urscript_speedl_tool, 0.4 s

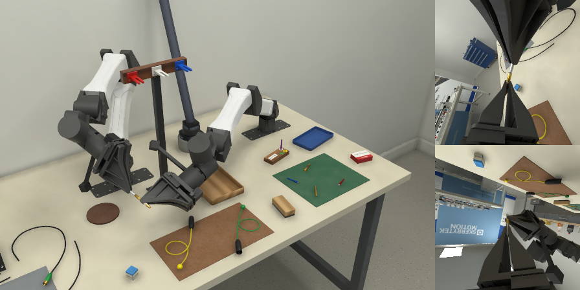R -233 656 885, 78 38 -49, 36 37 86, 4. L -187 672 864, -68 33 -66, -10 85 52, 6. Camera 824, -1 51 86, 100 1 0

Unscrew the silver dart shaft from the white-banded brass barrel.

speedl(in_tool([0.005, -0.001, 0.001, -0.02, -0.01, -0.98]), a=5) # right
rq_move(191) # right
speedl(in_tool([0.000, 0.002, 0.001, -0.01, -0.01, 0.00]), a=5) # left
rq_move(255) # left
